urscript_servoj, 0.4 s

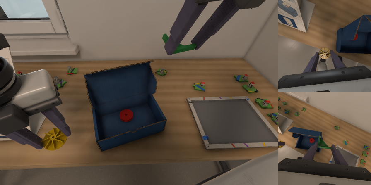R joints 129 57 -76 126 -71 105 -107, 364 -221 310, 47 0 -88, 0 -100 0, 59. L joints 99 34 -76 123 -80 101 -82, 355 106 146, 10 -1 -99, 15 -99 2, 50. Torso joints 250. Base. Camera 145 -29 441, 65 -26 -71, -37 -93 0
servoj([2.2583, 0.9922, -1.3299, 2.2004, -1.2310, 1.8313, -1.8726]) # right
rq_move(138) # right
servoj([1.7206, 0.6004, -1.3340, 2.1404, -1.3930, 1.7648, -1.4272]) # left
rq_move(156) # left
set_torso([0.250])
set_base([0.000, 0.000, 0.0000])

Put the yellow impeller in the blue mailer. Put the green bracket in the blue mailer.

servoj([2.2578, 0.9943, -1.3293, 2.2009, -1.2309, 1.8303, -1.8739]) # right
rq_move(157) # right
servoj([1.7477, 0.2857, -1.4047, 2.0373, -1.5066, 1.6992, -1.3525]) # left
rq_move(175) # left
set_base([0.000, 0.000, 0.0002])
